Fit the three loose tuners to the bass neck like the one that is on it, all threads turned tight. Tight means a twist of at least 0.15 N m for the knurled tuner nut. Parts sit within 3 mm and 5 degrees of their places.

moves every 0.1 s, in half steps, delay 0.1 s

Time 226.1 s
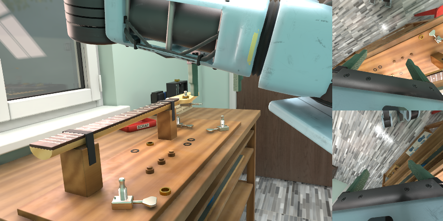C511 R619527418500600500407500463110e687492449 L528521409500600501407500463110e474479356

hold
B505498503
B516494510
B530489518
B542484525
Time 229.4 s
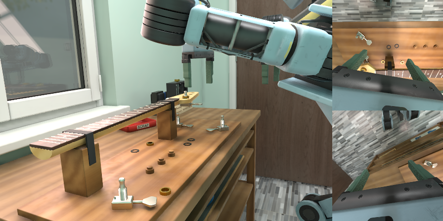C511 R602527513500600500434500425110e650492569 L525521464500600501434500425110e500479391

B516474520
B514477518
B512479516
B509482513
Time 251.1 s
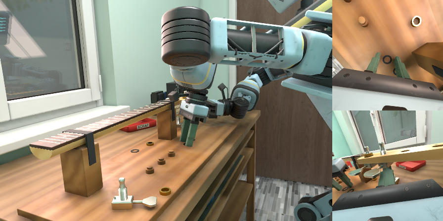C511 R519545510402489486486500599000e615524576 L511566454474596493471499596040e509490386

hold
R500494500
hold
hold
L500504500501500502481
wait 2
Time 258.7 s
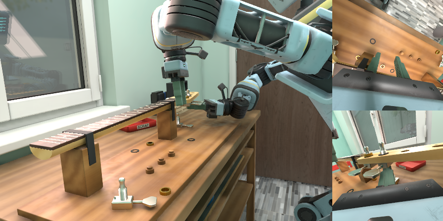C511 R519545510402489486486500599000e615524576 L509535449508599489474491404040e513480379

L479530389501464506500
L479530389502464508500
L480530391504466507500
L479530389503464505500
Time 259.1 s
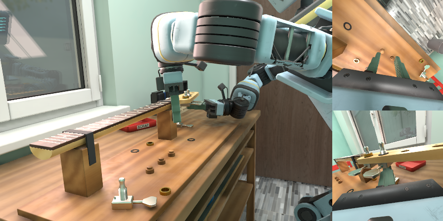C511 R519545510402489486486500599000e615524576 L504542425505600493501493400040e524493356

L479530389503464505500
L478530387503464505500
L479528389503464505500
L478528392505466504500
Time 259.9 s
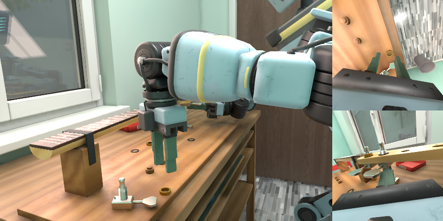C511 R519545510402489486486500599000e615524576 L495555379500600500550500414040e555511333

hold
hold
hold
hold
L503512501
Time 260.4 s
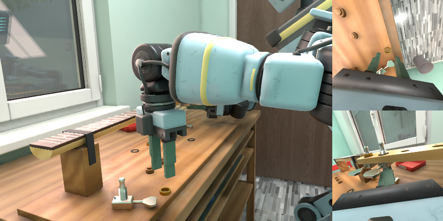C511 R519545510402489486486500599000e615524576 L494556377500600501552500415040e556511332

L504528503
L505544504498498501500
L505550504
L503536501500500500500
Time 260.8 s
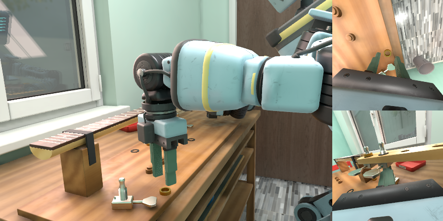C511 R519545510402489486486500599000e615524576 L495561378500600500553500415040e557510332

L502518499
L502506499
hold
hold
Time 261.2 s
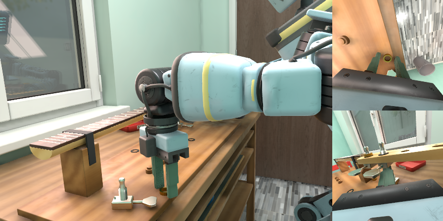C511 R519545510402489486486500599000e615524576 L495567378500600500553500415040e557510332

L500500500
hold
hold
hold
L502498499500500500460
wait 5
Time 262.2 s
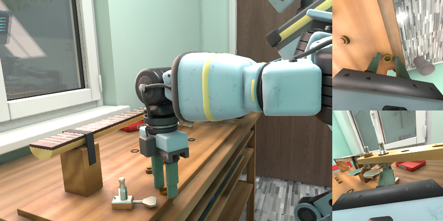C511 R519545510402489486486500599000e615524576 L495567378500600500553500415034e557510332

hold
hold
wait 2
L502492504
L505482513501498502500
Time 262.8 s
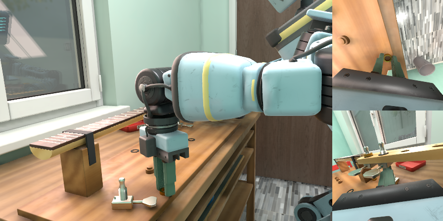C511 R519545510402489486486500599000e615524576 L495567378500600500553500415022e557510332

L512470546501496502500e485500506
L519462578500492500500e466496513
L525458597500490500500e447486525
L529458609502488499500e436474533
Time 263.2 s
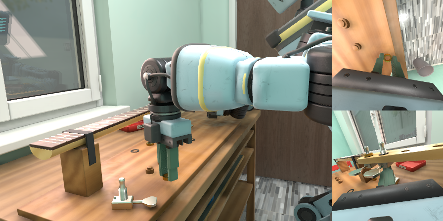C511 R519545510402489486486500599000e615525576 L497561387499600500556501417022e553510334

L530460611502488499500
L531462612500488500500
L531462612500488500500
L531460612502486499500
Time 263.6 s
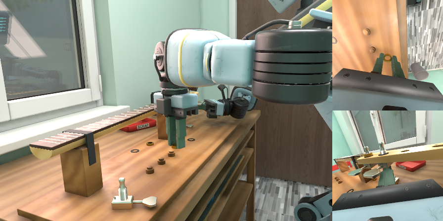C511 R519545510402489486486500599000e615524576 L504552412499600500563500422022e538503343

L531460612502486499500e428448579
L529460613502488499500
L528460612500488500500
L531462612500488500500
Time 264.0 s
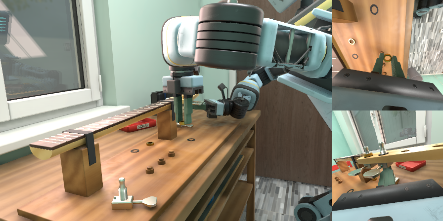C511 R519545510402489486486500599000e615524576 L510543437500600500570500428022e521492360

L530460611502488499500
L530460611502488499500e469450610
L529460613501488502500e478450615
L529460613501488502500e488454616
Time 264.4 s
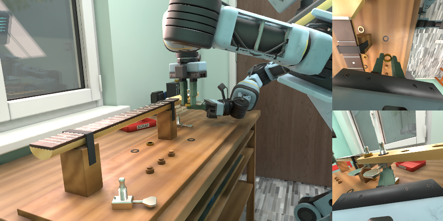C511 R519545510402489486486500599000e615524576 L517534461500600500576500435022e511481385

L531460612502488499500e497460614
L531460612502488499500
L528462612501488502500
L523468607501488502500
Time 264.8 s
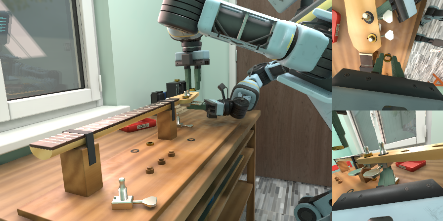C511 R519545510402489486486500599000e615524576 L523526487501600500582500443022e510472411

L503490593503488501500
L481514573503488501500e513506565
L471526544500492500500e507510539
L474524520500496500500
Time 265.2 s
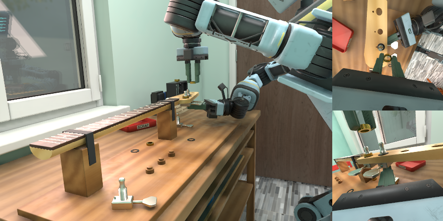C511 R519545510402489486486500599000e615524576 L524523507500600500587500451022e514470431

L485514506
hold
hold
hold
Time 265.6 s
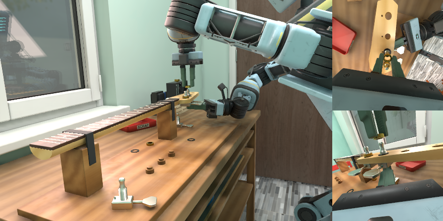C511 R519545510402489486486500599000e615524576 L521526510500600500588500452022e514472433

hold
L500506500
L500512500
L503520501
L503522501
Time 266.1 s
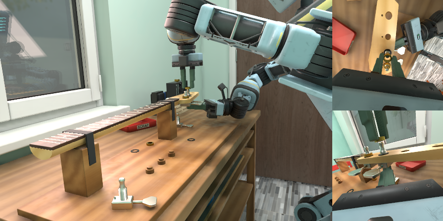C511 R519545510402489486486500599000e615524576 L520528510500600500588500452022e514473433

L502524499502500499500
L502522499
L500516500
L500512500
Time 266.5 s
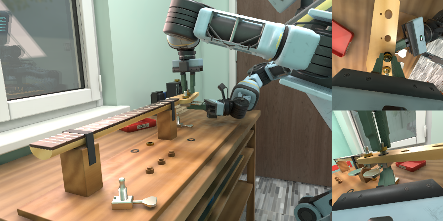C511 R519545510402489486486500599000e615524576 L521533510501600501588500452022e513475433

hold
hold
L502504499500522500500
L502504499500548500500
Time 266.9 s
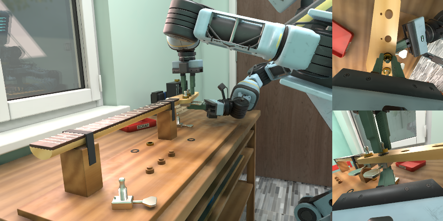C511 R519545510402489486486500599000e615524576 L521534510501600501587500451022e513476433

L502504499500574500500e498508501
L502504499501594502500
L502504499501604502500
L502504499500606500500e496514500
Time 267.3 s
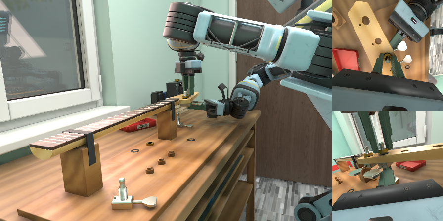C511 R519545510402489486486500599000e615524576 L521534510500600501544501410022e512478434

L502504499500604500500
L502504499502604499500
L502504499502606499500e496516500
L502504499500606500500
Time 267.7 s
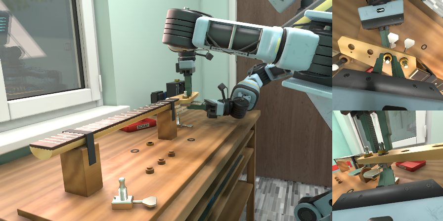C511 R519545510402489486486500599000e615524576 L521534510500600501468501405022e511481433

L502504499500606500500
L502504499502606499500e496512497
L502504499502608499500
L503504501500606500500
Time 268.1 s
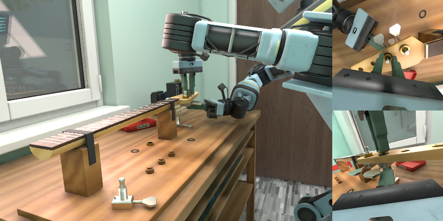C511 R519545510402489486486500599000e615524576 L520534510500600501410500457022e510484433

L503504501500606500500e498510501
L503504501500606500500
L503504501500606500500
L503504501500606500500e499510503
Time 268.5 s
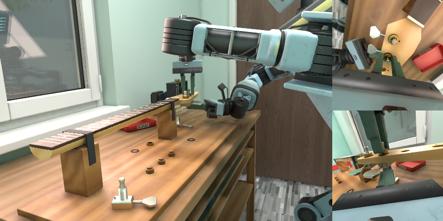C511 R519545510402489486486500599000e615524576 L520534510500600501406500534022e510486433

L503504501500606500500
L503502501500608500500
L503502501500606500500e499508503
L503502501500606500500
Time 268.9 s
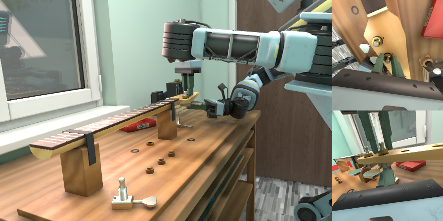C511 R519545510402489486486500599000e615524576 L520534510500600501458499591022e510488434

L504502503500606500500
L505502502502608499500e499508503
L504502500502606499500
L504502500500606500500
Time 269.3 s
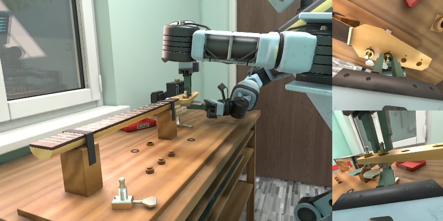C511 R519545510402489486486500599000e615524576 L520534510500600501536499593022e510490434

L504502500500606500500e499506498
L504502500502606499500
L504502500502606499500
L504502500499600498500e500504500
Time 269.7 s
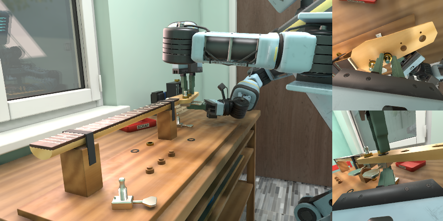C511 R519545510402489486486500599000e615524576 L520534510500600501592500540022e509491435

L504502500499562498500
L504502500500522500500
hold
hold
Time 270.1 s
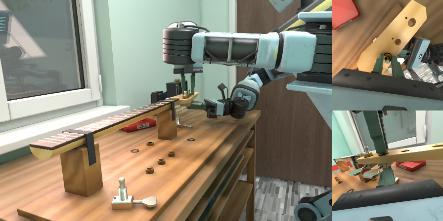C511 R519545510402489486486500599000e615524576 L520534510500600501600500504022e510491435

hold
L502502499499478498510
L502502499499454498500
L502502499500428500500
L501498497500408500500e499492494
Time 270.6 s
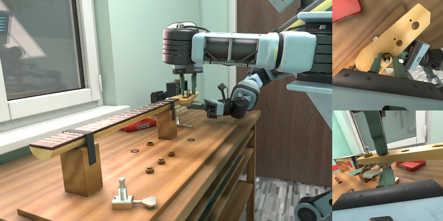C511 R519545510402489486486500599000e615524576 L520535510500600500598500520032e510492435

L501498497500398500500
L500498500500398500500
L501498502500398500500e501490497
L502498499500400500500
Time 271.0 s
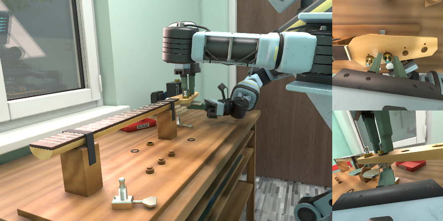C511 R519545510402489486486500599000e615524576 L520535510500600501559499581032e509491434

L502498499500398500500
L502500499500398500500
L500500500500398500500e500490500
L500498500499398498500
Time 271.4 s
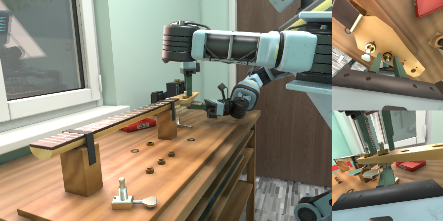C511 R519545510402489486486500599000e615524576 L520535510500600501486499599032e510489434

L502498499499398498500
L502500499500398500500e502490499
L502500499498400501500
L502498499500398500500e503486501
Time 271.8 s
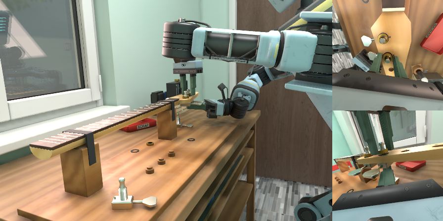C511 R519545510402489486486500599000e615524576 L520535510500600501421500561032e510487434

L500500500500396500500
L499498498500398500500
L502498499499398498500e502490499
L502498499499400498500
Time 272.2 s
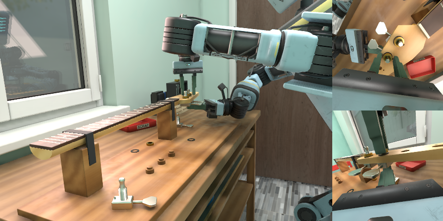C511 R519545510402489486486500599000e615524576 L520535510500600501401500487032e510485434

L503498501500400500500e503486496
L502500499500396500500
L502498499500396500500
L500498500500400500500e504484498
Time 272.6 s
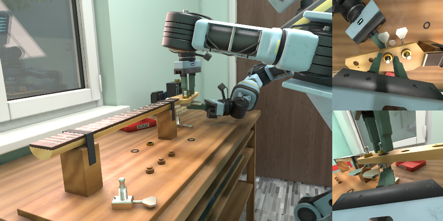C511 R519545510402489486486500599000e615524576 L521534510500600501438501421032e511483434

L500500500500400500500
L502498499500396500500
L502500499500398500500e504486498
L500498500500404500500
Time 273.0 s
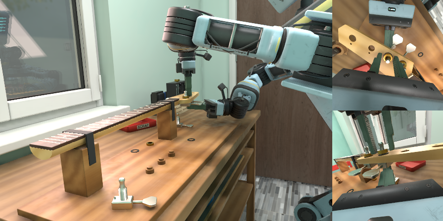C511 R519545510402489486486500599000e615524576 L521534510500600501510501401032e511480433

L500498500500442500500
L502500499500480500500
hold
hold
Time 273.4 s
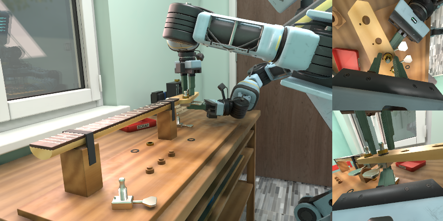C511 R519545510402489486486500599000e615524576 L520534510500600501554501416032e512478433

hold
L502500499500522500468
L502500499500546500500
L502500499500572500500e498506501
L502500499500592500500
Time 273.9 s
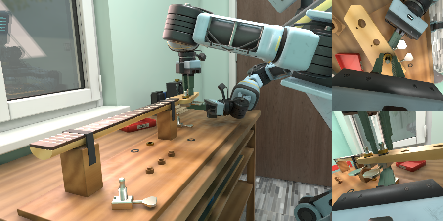C511 R519545510402489486486500599000e615524576 L521534510500600501539501408023e512479433

L500500500500602500500
L500500500500604500500e496514497
L500500500500602500500
L500500500500602500500
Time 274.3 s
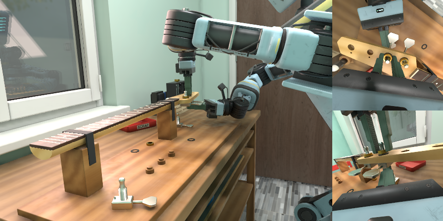C511 R519545510402489486486500599000e615524576 L521534510500600501467501406022e511482434

L500500500500602500500e498508501
L501500502502602499500
L501500502503604501500
L501500502503602501500e499506503
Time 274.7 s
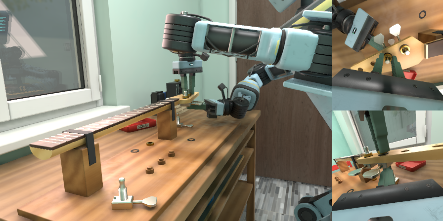C511 R519545510402489486486500599000e615524576 L520534510500600500410500456022e510484434

L501500502500602500500
L503500501500602500500
L503500501500604500500
L503500501502604499500e499508503
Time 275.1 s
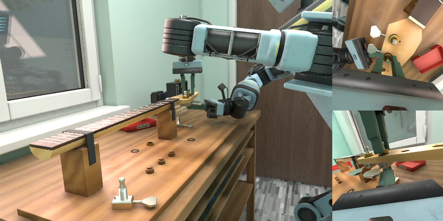C511 R519545510402489486486500599000e615524576 L520535510500600500405500532022e510486434

L503500501502604499500
L503500501500602500500
L503500501500602500500e499504503
L503500501500604500500
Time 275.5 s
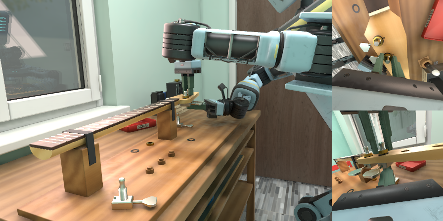C511 R519545510402489486486500599000e615524576 L520535510500600500455500589022e510489434

L503500501502604499500
L503500501502604499500e499506503
L503500501500602500500
L503500501500602500500
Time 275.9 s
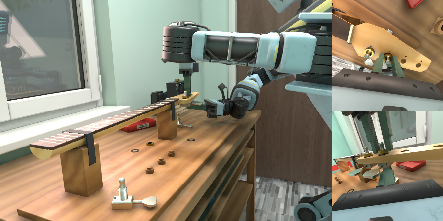C511 R519545510402489486486500599000e615524576 L520535510500600500532500595022e510490434

L503500501502602499500e499504498
L502500499502602499500
L502500499502602499500
L502500499500594500500
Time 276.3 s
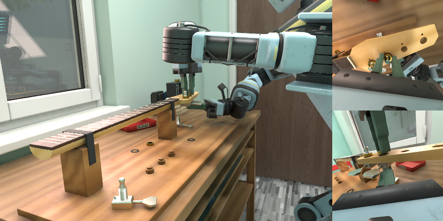C511 R519545510402489486486500599000e615524576 L520535510500600500589500545022e510491435

L502500499500560500500
Le500498500
hold
L502500499500500500500
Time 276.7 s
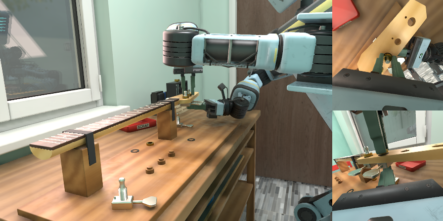C511 R519545510402489486486500599000e615524576 L520535510500600500600500502022e509492435

L502500499500498500510
L502500499500478500500
L502500499500454500500
L500498500500430500500e500494496
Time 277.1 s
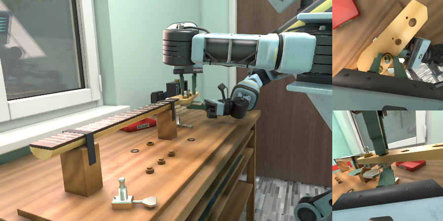C511 R519545510402489486486500599000e615524576 L520535510500600500600500509032e509492435

L500498500500408500500
L502498499500398500500e500492496
L502502499500398500500
L500500500500396500500e500492496
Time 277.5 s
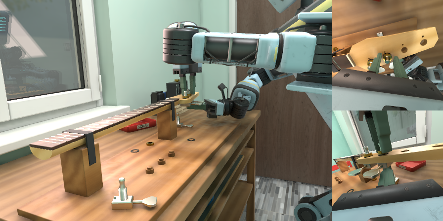C511 R519545510402489486486500599000e615524576 L520535510500600500575500566032e510491435

L500498500500396500500
L502498499500398500500
L502500499500398500500e500488500
L502500499500396500500
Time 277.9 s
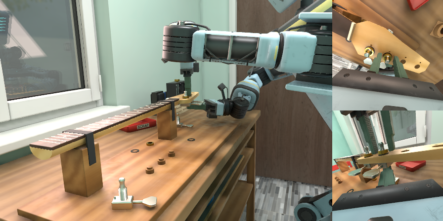C511 R519545510402489486486500599000e615524576 L520535510500600501506499600032e510490434

L502498499500396500500
L502498499500396500500
L502498499500398500500e502490499
L502500499500398500500
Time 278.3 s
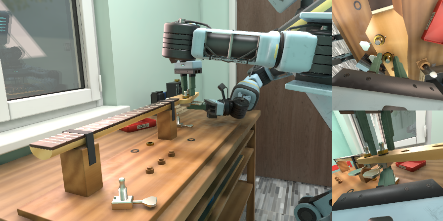C511 R519545510402489486486500599000e615524576 L520535510500600501434499575032e510488434

L502500499499398498500e502490499
L502500499499398498500
L500498500500396500500
L500498500500398500500e503486501
